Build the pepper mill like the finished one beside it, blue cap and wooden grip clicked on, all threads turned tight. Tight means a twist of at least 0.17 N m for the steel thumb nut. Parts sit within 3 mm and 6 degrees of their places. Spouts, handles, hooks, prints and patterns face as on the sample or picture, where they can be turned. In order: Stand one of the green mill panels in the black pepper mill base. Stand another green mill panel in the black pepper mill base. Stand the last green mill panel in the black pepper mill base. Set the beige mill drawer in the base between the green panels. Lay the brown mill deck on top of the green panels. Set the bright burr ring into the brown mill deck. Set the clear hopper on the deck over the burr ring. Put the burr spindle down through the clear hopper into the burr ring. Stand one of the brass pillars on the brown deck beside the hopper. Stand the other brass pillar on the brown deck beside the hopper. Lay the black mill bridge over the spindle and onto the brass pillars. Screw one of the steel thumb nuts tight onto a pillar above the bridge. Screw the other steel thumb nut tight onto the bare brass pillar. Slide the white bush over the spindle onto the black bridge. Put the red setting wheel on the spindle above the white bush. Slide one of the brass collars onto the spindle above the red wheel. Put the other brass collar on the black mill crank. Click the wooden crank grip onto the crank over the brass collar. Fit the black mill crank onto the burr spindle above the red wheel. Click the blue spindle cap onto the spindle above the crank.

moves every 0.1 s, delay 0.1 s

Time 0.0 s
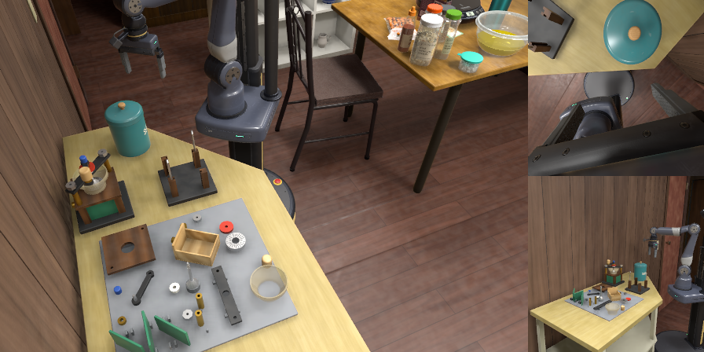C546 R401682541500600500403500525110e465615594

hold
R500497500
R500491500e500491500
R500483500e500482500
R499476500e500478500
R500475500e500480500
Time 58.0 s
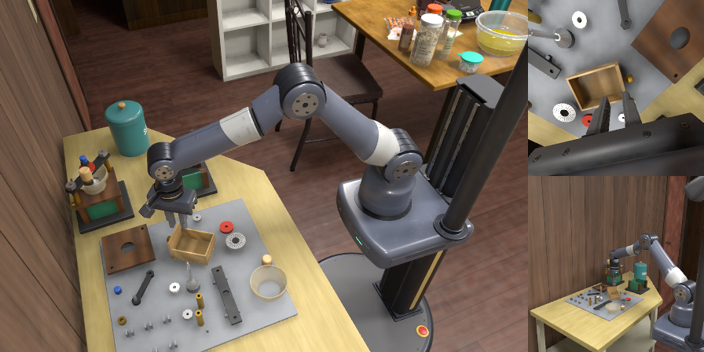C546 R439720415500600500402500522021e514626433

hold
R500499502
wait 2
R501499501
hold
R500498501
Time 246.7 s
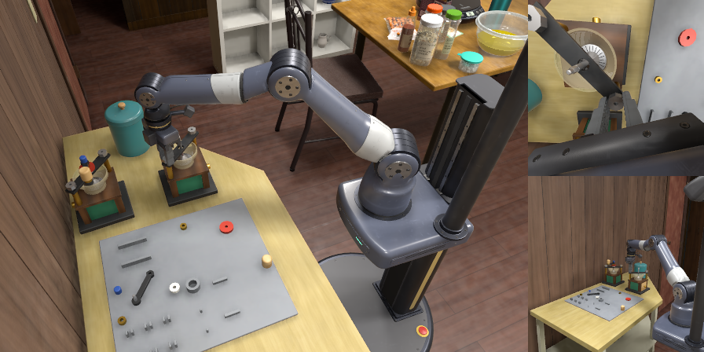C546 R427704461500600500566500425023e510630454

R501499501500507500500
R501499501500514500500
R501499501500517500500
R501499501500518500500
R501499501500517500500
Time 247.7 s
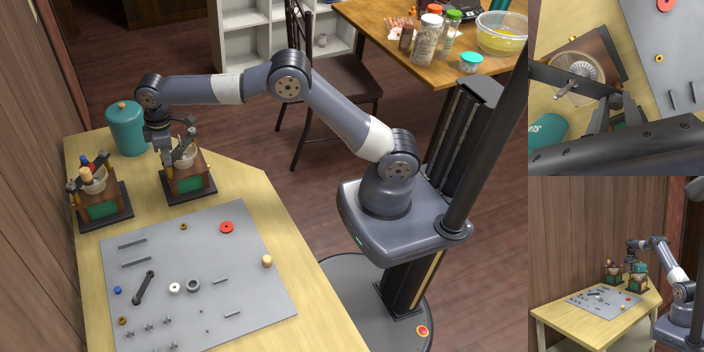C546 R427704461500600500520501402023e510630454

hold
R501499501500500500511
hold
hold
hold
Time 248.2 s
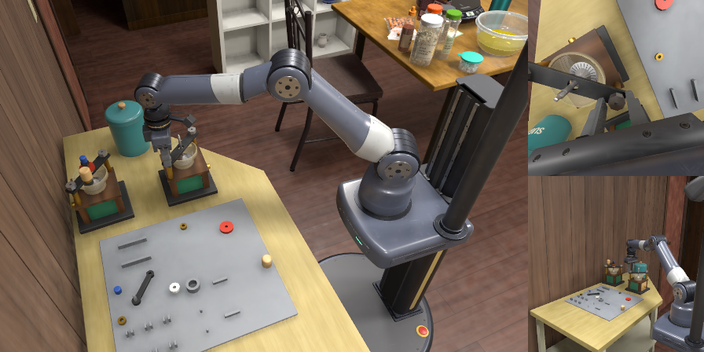C546 R427703461500600501520501402034e510630454

R501499499500496501500
R501499499500478501500
R501499500500458500500
R501499501500449500500
R501499500500448500500
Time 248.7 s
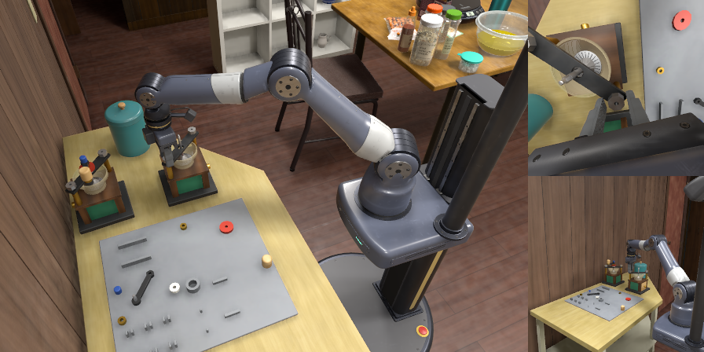C546 R427704461499600500565500424034e510630454

R501499500500447500500
R501499500501447500500
R502499500501448500500
R502499500500451500466
R501499500500470500500
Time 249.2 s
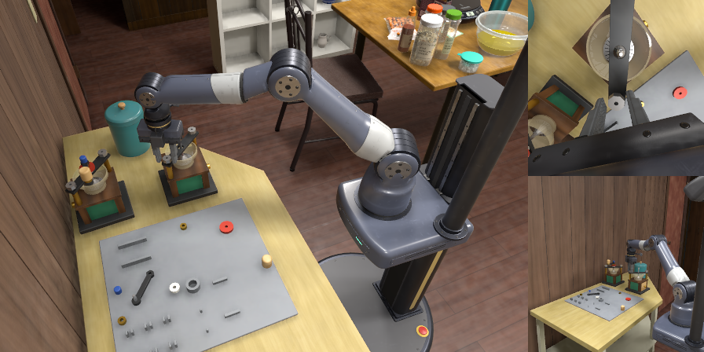C546 R427703461500600500599500510031e510630454

R501499501500489500500
R501499500
R501499500500501500500
R501499500500507500500
R501499500500514500500
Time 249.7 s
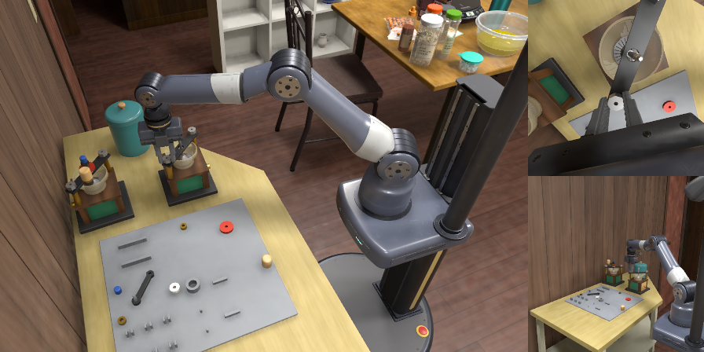C546 R427703461500600500599500516023e510630454

R501499500500517500500
R501499500500518500500
R501499500500518500500
R501499500500517500500
R501499500500517500500
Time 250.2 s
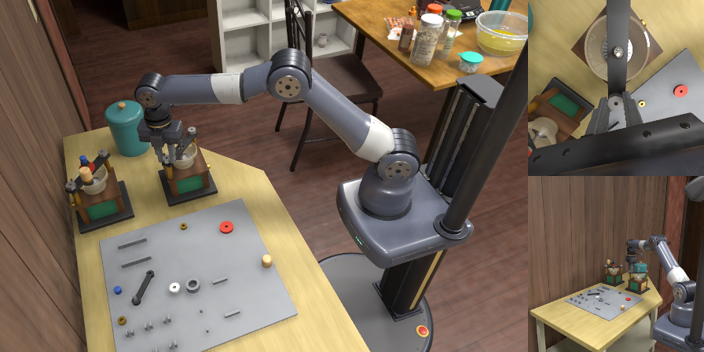C546 R427703461500600500599500483023e510630454

R501499500499516500500
R501499500499510500500
hold
hold
R501499500500507500500
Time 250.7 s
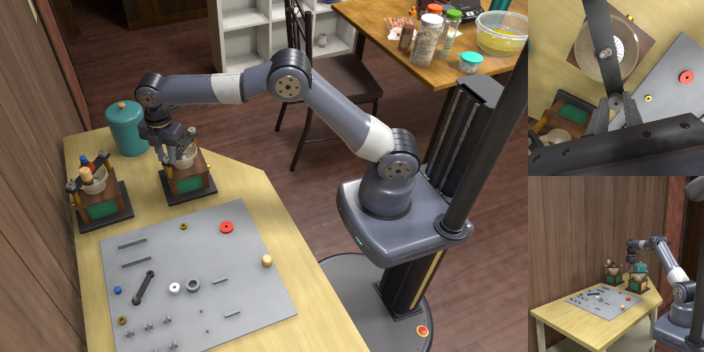C546 R427703461500600500595500468023e510630454

R501499500500515500500
R501499500499518500500
R501499500499517500500
R501499500499517500500
R501499500499517500500
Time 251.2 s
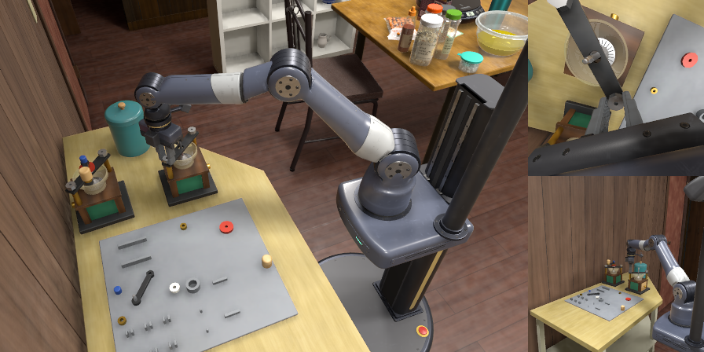C546 R427703461500600500581500441023e510630454

R501499500499517501500
R501499500499516501500
R501499500499510500500
hold
hold
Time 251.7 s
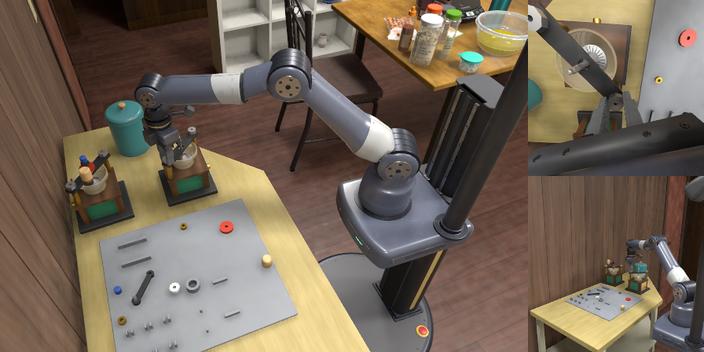C546 R427703461500600500566500425023e510630454

R501499500499507501500
R501499500499515501500
R501499500499518500500
R501499500499517501500
R501499501499517501500
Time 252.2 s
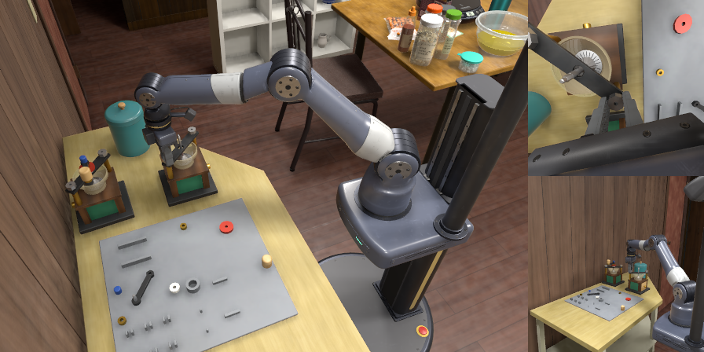C546 R427703461500600501547501412023e510630454

R501499501499518501500
R500499501499518501500
R500499500499516501500
R500499500499510501500
hold
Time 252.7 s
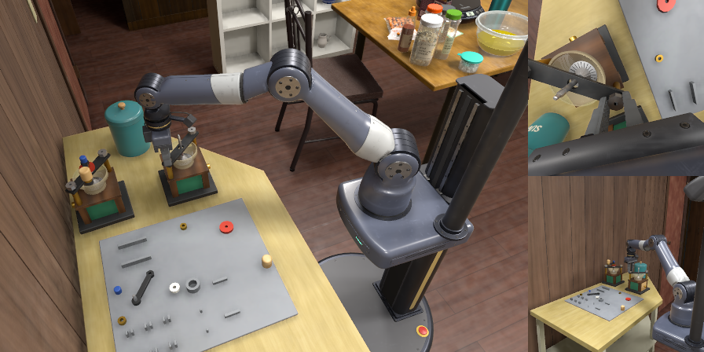C546 R427703461500600501520501402023e510630454

hold
R501499501499500500511
hold
hold
hold
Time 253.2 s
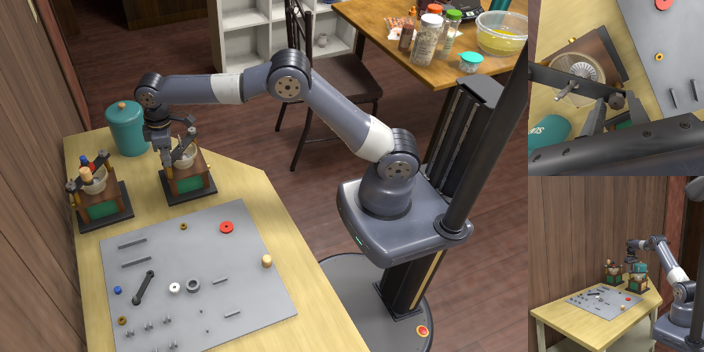C546 R427703461500600500520500402034e510630454

R501499500500496501500
R501499500500478501500
R501499500500459500500
R501499500500449500500
R501499500501447500500
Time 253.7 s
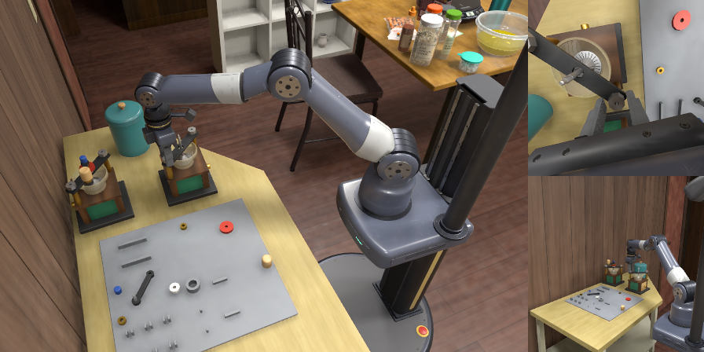C546 R427703461499600500565500424034e510630454

R502499500501448500500
R501499500500447500500
R501499500500447500500
R501499500500451500466
R502499500500470500500
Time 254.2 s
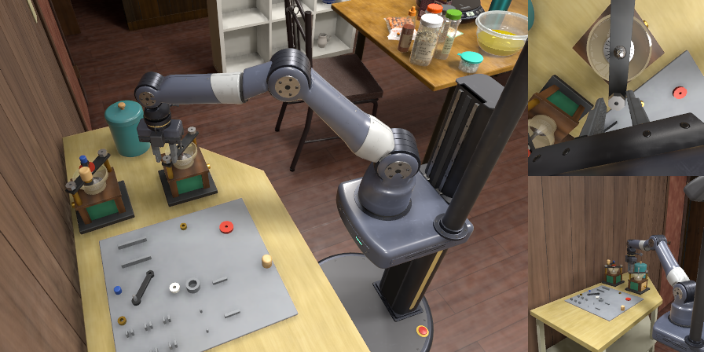C546 R427703461500600500599500510031e510630454

R502500500500489500500
hold
R501500500500501500500
R501500500500508500500
R501500500500515500500
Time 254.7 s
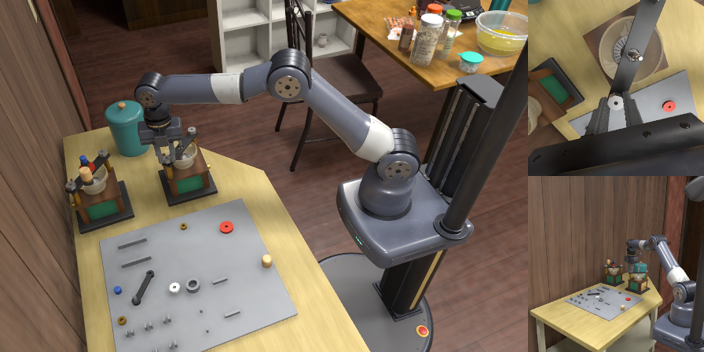C546 R427703461500600499599500516023e510630454

R501500501500518500500
R501500501500517500500
R501500501500511500500
R501500500500505500500
hold
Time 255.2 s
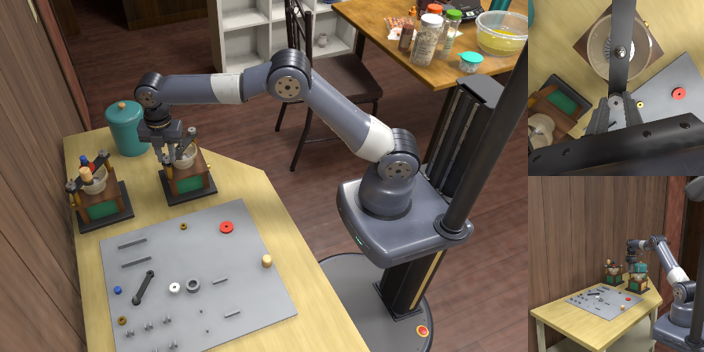C546 R427703461500600500600500494023e510630454

hold
R501500501500508500500
R501500501500514501500
R501500501500510500500
hold
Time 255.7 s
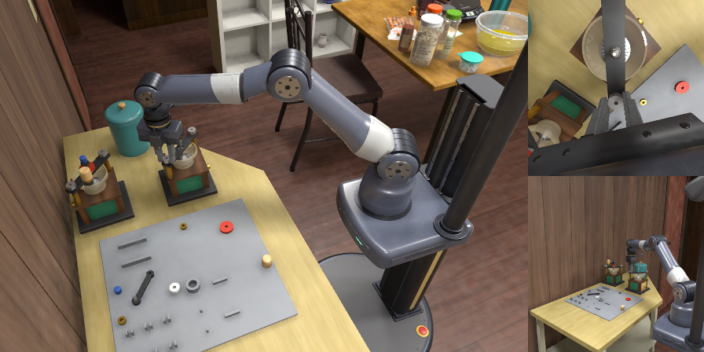C546 R427703461500600500598500482023e510630454

R501500501500502501500
hold
hold
R501500501500505500500
R501500501500509500500
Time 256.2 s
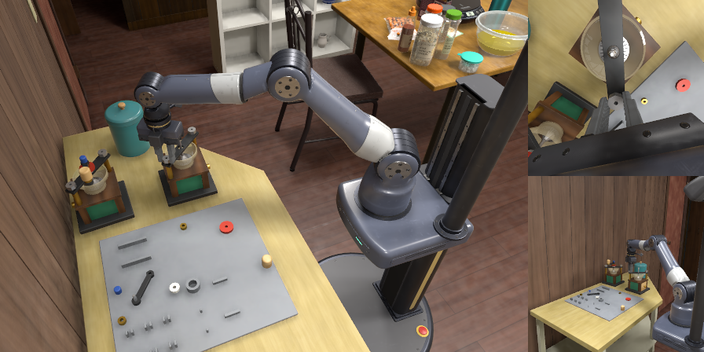C546 R427703461500600499597500478023e509630454

hold
R502500500500504500500
hold
hold
R502500501500501500510
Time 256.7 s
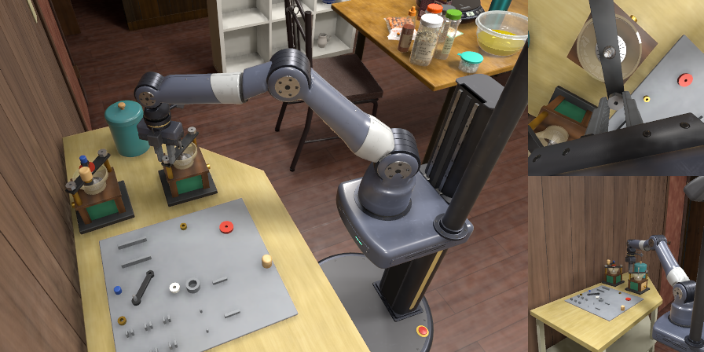C546 R427703461500600499596500473023e510630454

hold
R501499500
hold
hold
hold
R501487500500499501500
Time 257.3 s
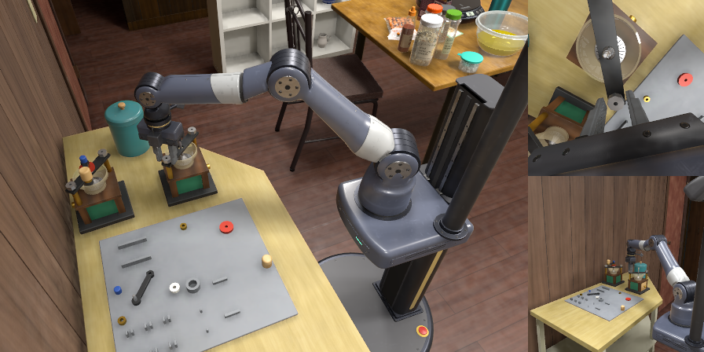C546 R427703461500600499596500473033e510630454

R502477496500497501506
R505478478500488500500
R507487459501477500500
R508501447501470500500
R509512443500467500500
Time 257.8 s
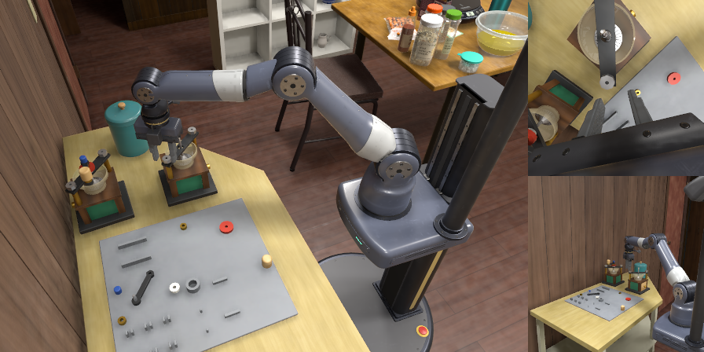C546 R428696449499600500600501496039e513626447

R510518441500466500500
R510518442500466500500
R510518442500467500500
R510519441500466500500
R509518443500467500500
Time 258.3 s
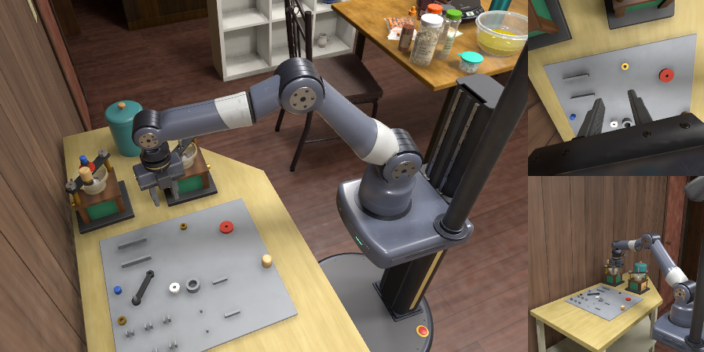C546 R433706417500600500583500556039e514627433

R510519442500466500500
R509521444499468500500
R509526446499469500500
R507534459500476500500
R506540472500483500500
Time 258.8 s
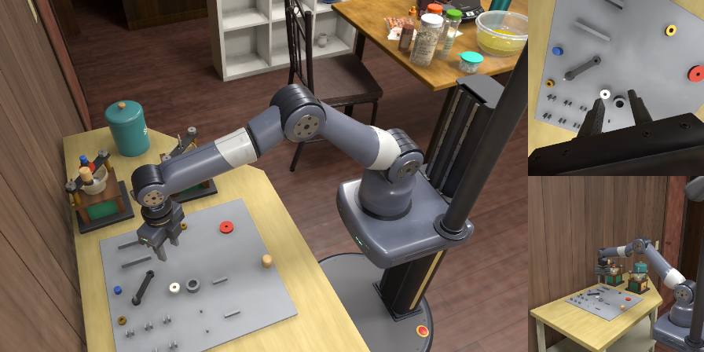C546 R438718387500600500536500593039e511635418

R503535485499491500500
R502526495499496501500
R501513500
hold
hold
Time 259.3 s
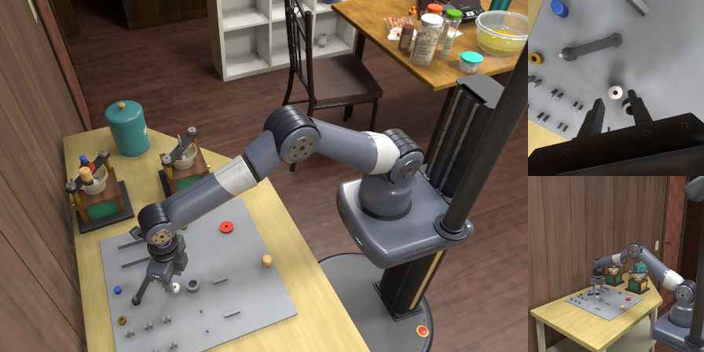C546 R439733381499600500524500597039e509640415

hold
hold
hold
R500499502
hold
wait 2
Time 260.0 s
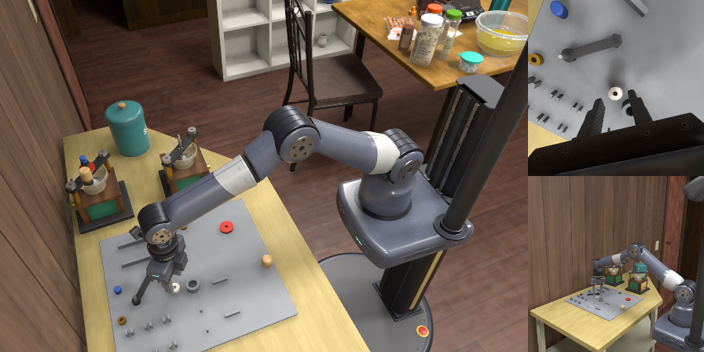C546 R439733381499600500524501597039e509640415

R500508501500500499500
R500517500
R500518500
R501512501
R501505501
hold
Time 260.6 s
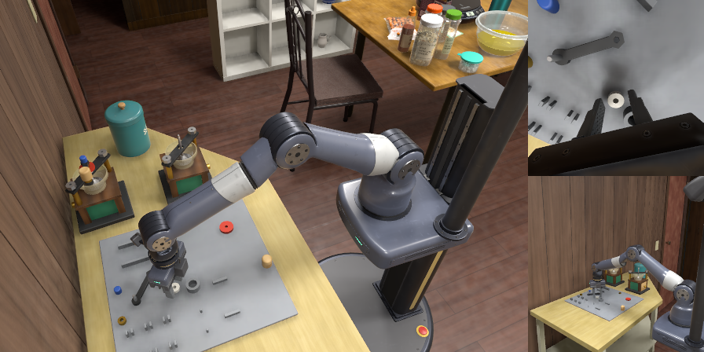C546 R439740381500600500525500597039e507644414

hold
R501500501500500500460
hold
hold
hold
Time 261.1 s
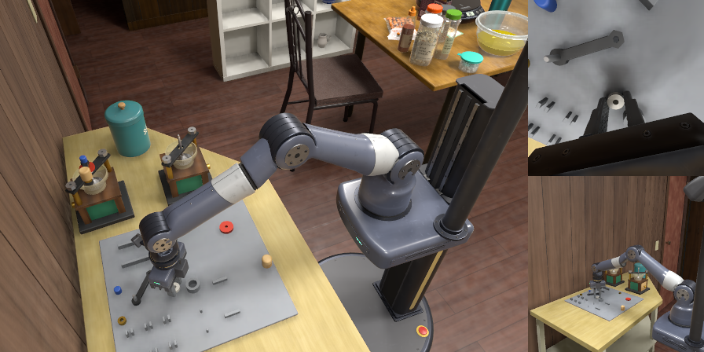C546 R439740381500600500524500597024e507645414

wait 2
R500488502
R500476504
R500464513500501500500
R500457524500502500500
R499456538500502500500
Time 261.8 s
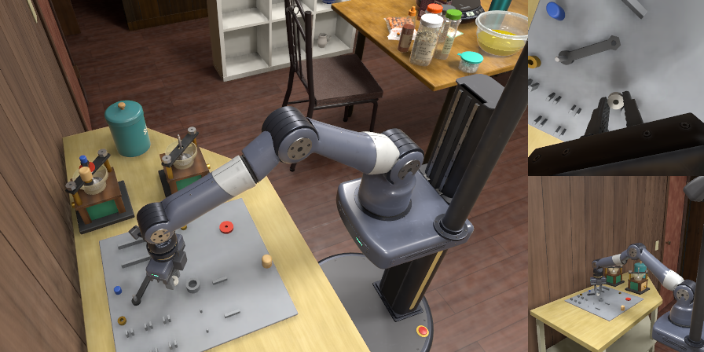C546 R438729385500600500525500597024e510637418

R499461547500502500500
R498465554500503500500
R498469557501503500500
R498472558501503500500
R499474559500503500500
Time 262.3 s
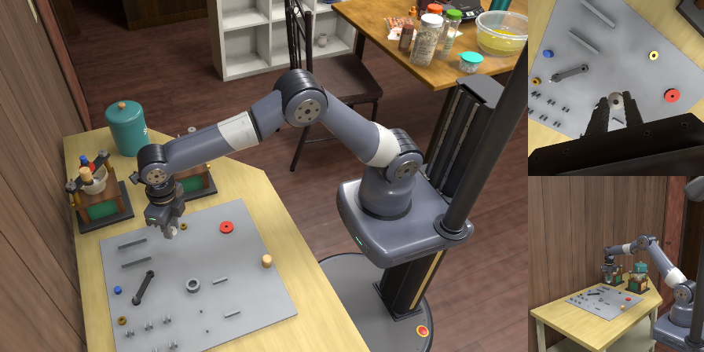C546 R437710411500600500530500595024e515625433

R499475558500503500500
R498475558501503500500
R498474558501503500500
R499474559500503500500
R499474559500503500500
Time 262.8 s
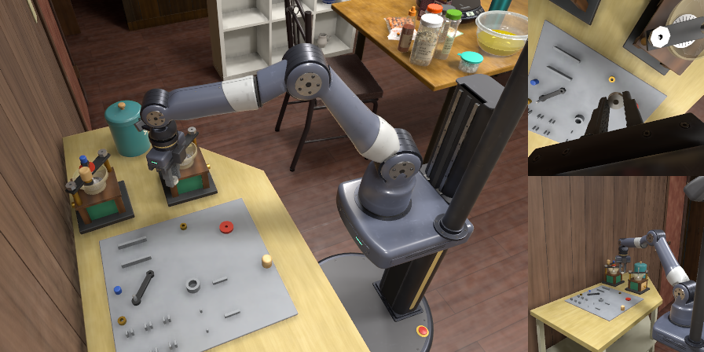C546 R435696443500600500535500594024e518620448

R498475557500503500500
R498478554501503500500
R499482551501503500500
R500489539
R500496527500501500500
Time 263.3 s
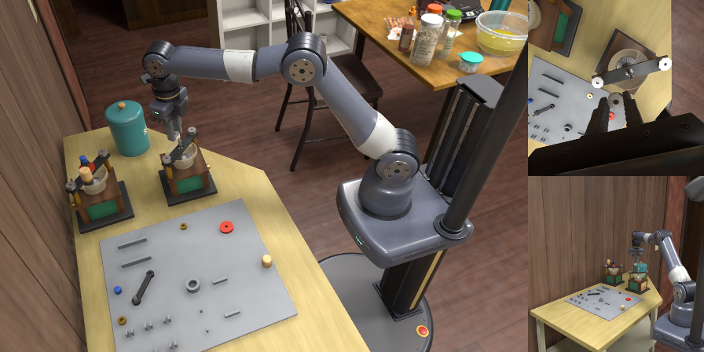C546 R434685472500600500540500592024e517622459

R500499512
R501499504
hold
hold
hold
hold
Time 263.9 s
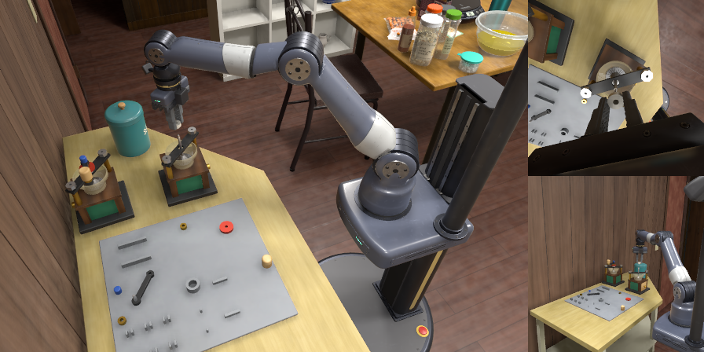C546 R434684477500600500541500591024e517623461

R502500498
hold
hold
hold
R501505501
R501511501500500499500
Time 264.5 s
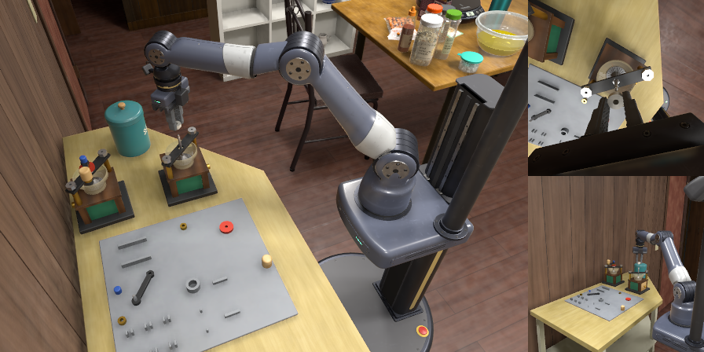C546 R434685476500600500541500591024e517623461

R500513501
R500511500
R501506500
hold
hold
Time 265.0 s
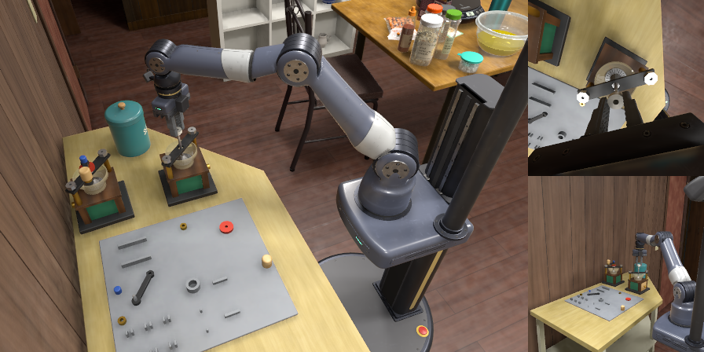C546 R434690477501600500541500591024e516624461

hold
R501501500500500501500
R501504500
R502505500
R501505500
R501504500
R501505500
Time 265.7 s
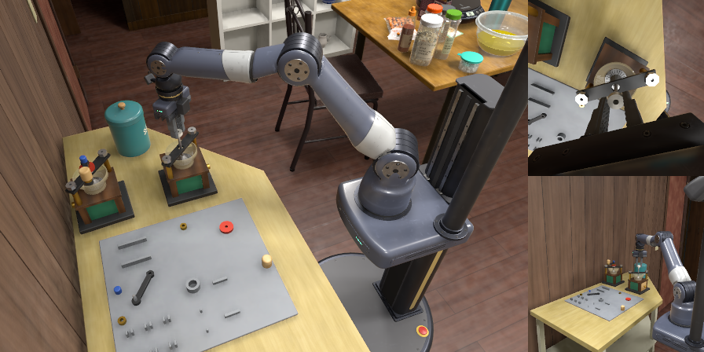C546 R434692477500600500541500591024e516624461

R501505500
R501505500
R501504500
R501504500
R502505500
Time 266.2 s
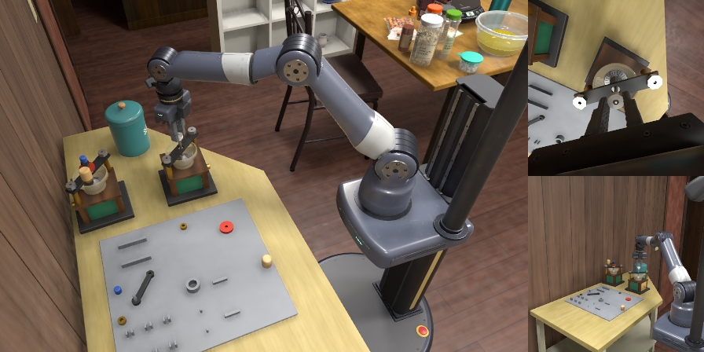C546 R434695477500600500541500591024e516624461

R502505500
R501499500
hold
hold
hold
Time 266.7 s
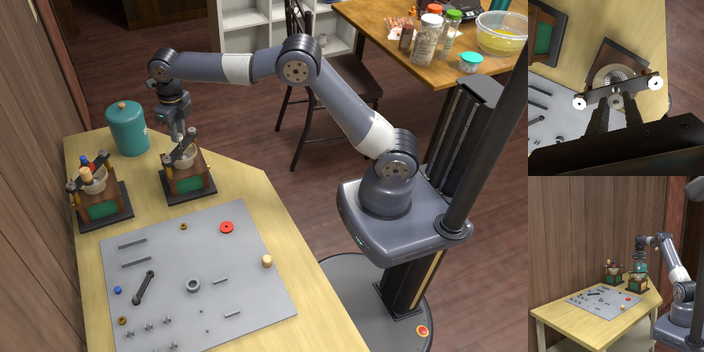C546 R434696477500600500541500591024e515624461

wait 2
R502500502
R502501503
R502502502
hold
R500502500
R499502500
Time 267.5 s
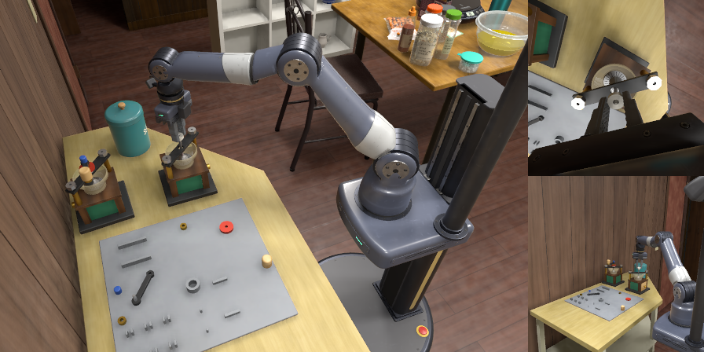C546 R434696477500600500541500591024e516624461

R499502499
R500502498
hold
R501502498
R502502499
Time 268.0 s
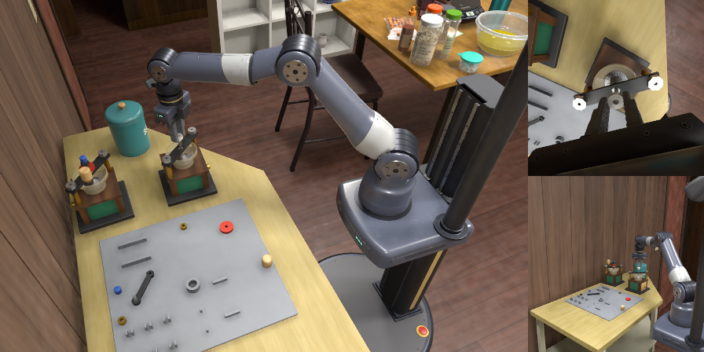C546 R433696477500600500541500591024e515625461

R502503500
R502503501
hold
hold
R501502499
R501502498
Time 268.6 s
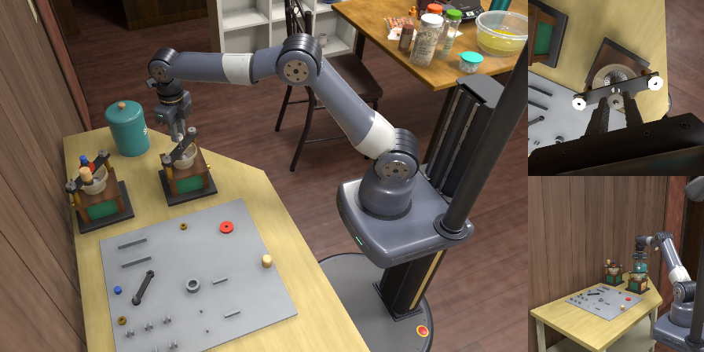C546 R434696477500600500541500591024e516624461

hold
hold
R502499500
R503499500
R503498501
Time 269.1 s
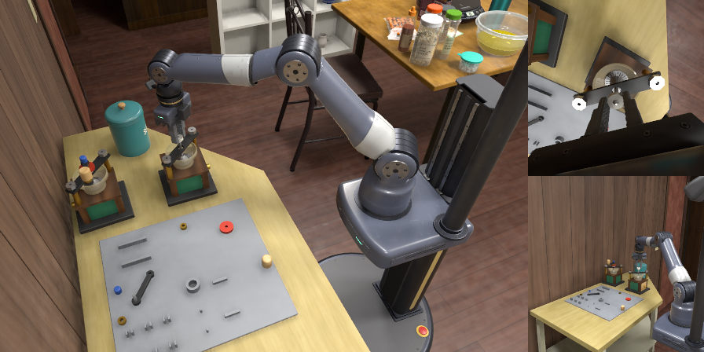C546 R434697476500600500541500591024e516624461

R502498502
R501499503
R500500502
R500500500
R500500498
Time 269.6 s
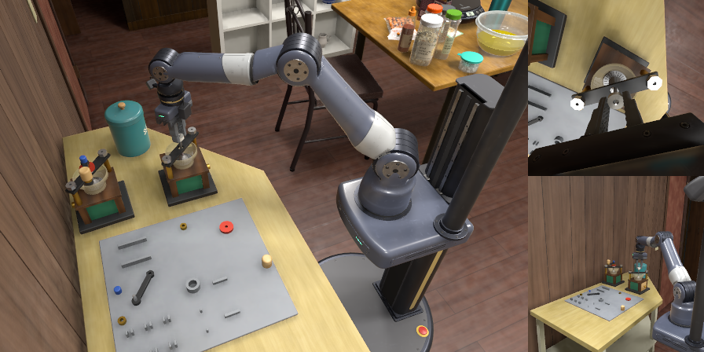C546 R434696477500600500541500591024e516624461

hold
hold
hold
R501501500
R501503500
R501504500
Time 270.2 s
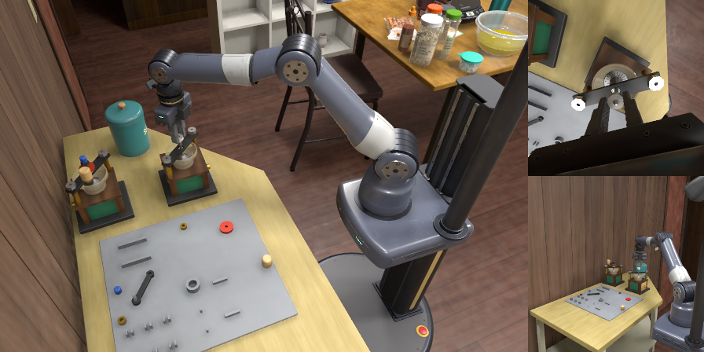C546 R434697477500600500541500591024e515625461

R501504500
R501504500
R501504500
R502504500
R502504500
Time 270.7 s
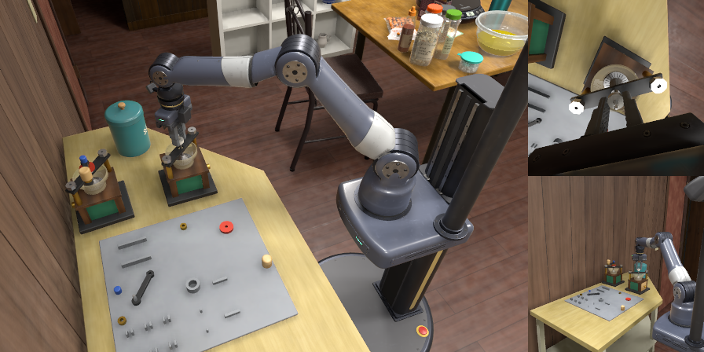C546 R434700477500600500541500591024e515625461

R501504500
R501505500
R501505500
R501504500
R501503500
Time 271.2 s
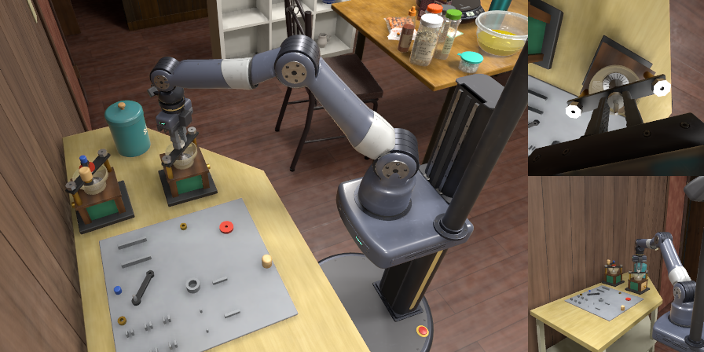C546 R434702477500600500541500591024e515625461

hold
hold
R501503500
R501505500
R501506500
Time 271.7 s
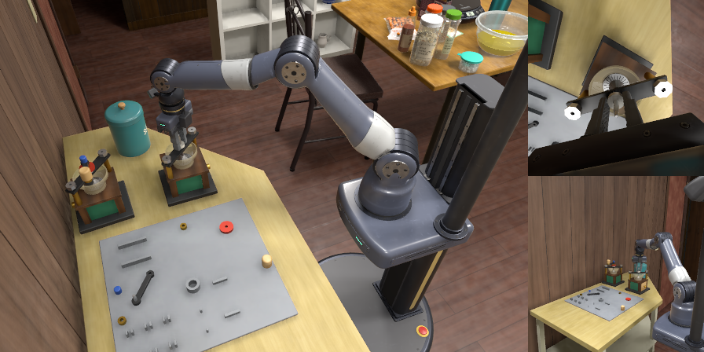C546 R434703476500600500541500591024e514626461

R501507500
hold
hold
R502502500
R502500500500500500511
hold
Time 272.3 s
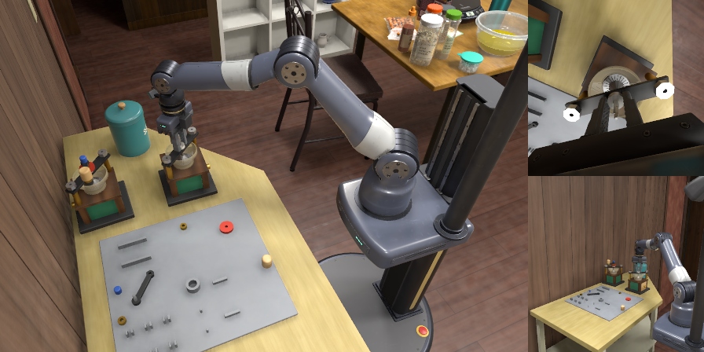C546 R434704476500600500541500591024e514626461

R501499500
hold
hold
hold
R501488500
R502475500500500500519
